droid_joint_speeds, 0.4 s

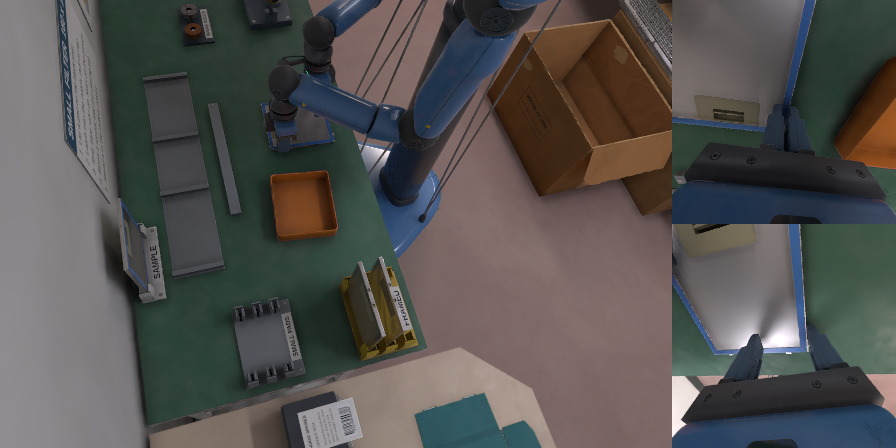R joints -33 -27 123 7 -91 -141, 237 -78 19, 0 15 -99, -9 -98 -15, 63. L joints -36 -1 101 -4 -102 29, 367 27 18, 2 7 -100, 11 99 8, 9. Torso joints 702. Base. Camera 600 696 1082, -24 -35 -90, -93 35 12

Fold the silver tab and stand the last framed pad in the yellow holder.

[0.17, -0.07, 0.07, 0.00, 0.00, 0.03, 0.36, 0.06, 0.00, 0.00, 0.00, 0.00, -0.06, 1.00, 0.000, 0.000, 0.000, 0.000]
